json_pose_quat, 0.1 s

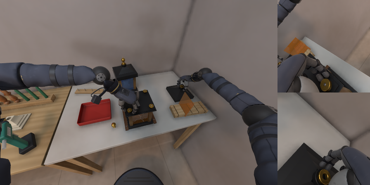R 712 -350 76, 2 0 -100, 95 31 2, 47, tips 15 16 124, 24 78 125, 6 78 126, -10 40 66, -22 39 60. L 415 50 179, 0 0 -100, 12 99 0, 31, tips 15 -24 125, 23 -70 126, 6 -70 125, -10 -40 66, -22 -39 59. Base. Head 0 45. Camera 132 1 589, 71 0 -70, 0 -100 0
{"right": {"position": [0.712, -0.350, 0.076], "rotation": [0.009, 0.586, 0.810, 0.005], "gripper": 0.047, "thumb": [0.015, 0.016, 0.124], "index": [0.024, 0.078, 0.125], "middle": [0.006, 0.078, 0.126], "ring": [-0.010, 0.040, 0.066], "little": [-0.022, 0.039, 0.060]}, "left": {"position": [0.415, 0.050, 0.179], "rotation": [0.002, 0.062, 0.998, 0.002], "gripper": 0.031, "thumb": [0.015, -0.024, 0.125], "index": [0.023, -0.070, 0.126], "middle": [0.006, -0.070, 0.125], "ring": [-0.010, -0.040, 0.066], "little": [-0.022, -0.039, 0.059]}, "base": [0.000, 0.000, 0.000], "head": [0.001, 0.782]}

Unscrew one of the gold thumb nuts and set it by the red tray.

{"right": {"position": [0.712, -0.351, 0.076], "rotation": [0.008, 0.586, 0.810, 0.005], "middle": [0.006, 0.079, 0.126], "little": [-0.021, 0.039, 0.060]}, "left": {"position": [0.415, 0.049, 0.178], "rotation": [0.002, 0.277, 0.961, 0.002], "index": [0.024, -0.070, 0.126], "little": [-0.021, -0.039, 0.059]}, "head": [0.002, 0.783]}
